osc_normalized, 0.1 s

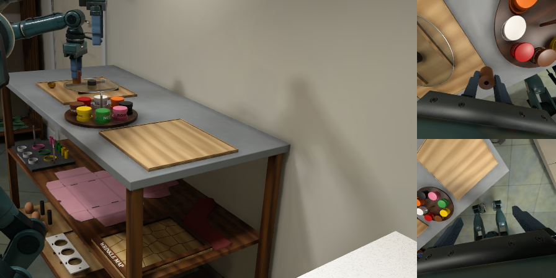R 413 -55 1168, 0 0 -100, 0 -100 0, 110. L 298 482 941, -1 1 -100, -29 -96 0, 31. Base. Camera 493 -1349 1368, 17 92 -35, 99 -16 6

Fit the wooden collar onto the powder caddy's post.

[0.000, 0.000, 0.000, 0.000, 0.000, 0.000, -1.00, 0.074, -0.119, 0.032, -0.002, 0.004, 0.067, 0.63, 0.000, 0.000, 0.000]
